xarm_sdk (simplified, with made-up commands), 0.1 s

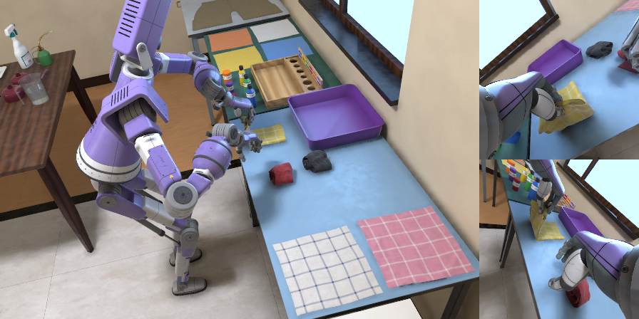R 412 -141 863, 5 4 -100, 74 67 6, 46, tips 15 16 124, 21 77 125, 4 77 125, -13 78 122. L 449 52 867, 8 -1 -100, -100 2 -8, 0, tips 15 -42 123, 21 -55 125, 4 -56 124, -13 -51 122. Base. Camera 278 -1318 1876, 6 75 -66, 97 -20 -13
right.set_servo_cartesian([411.5, -141.3, 863.2, 176.4, 0.3, 132.4])
right.set_gripper_position(411)
right.move_thumb(14.7, 15.9, 124.3)
right.move_index(21.2, 77.4, 125.3)
right.move_middle(3.9, 77.3, 125.0)
right.move_ring(-12.9, 77.8, 122.0)
left.set_servo_cartesian([449.4, 51.6, 867.0, -175.2, -0.5, -91.4])
left.set_gripper_position(0)
left.move_thumb(14.7, -41.9, 123.5)
left.move_index(21.0, -54.9, 125.3)
left.move_middle(3.7, -56.5, 124.2)
left.move_ring(-12.8, -51.5, 121.9)
base.move(0.0, 0.0, 0.0)

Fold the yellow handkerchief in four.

right.set_servo_cartesian([411.4, -141.2, 863.2, 176.4, 0.3, 132.4])
right.set_gripper_position(414)
right.move_thumb(14.8, 15.7, 124.3)
right.move_middle(4.0, 77.4, 125.0)
right.move_ring(-12.8, 78.0, 122.0)
left.set_servo_cartesian([471.1, 51.4, 869.0, -177.7, -0.1, -91.9])
left.set_gripper_position(3)
left.move_thumb(16.8, -53.0, 119.3)
left.move_index(20.3, -46.6, 122.2)
left.move_middle(3.8, -55.1, 123.7)
left.move_ring(-12.8, -51.4, 121.8)
base.move(-0.1, 0.0, 0.0)
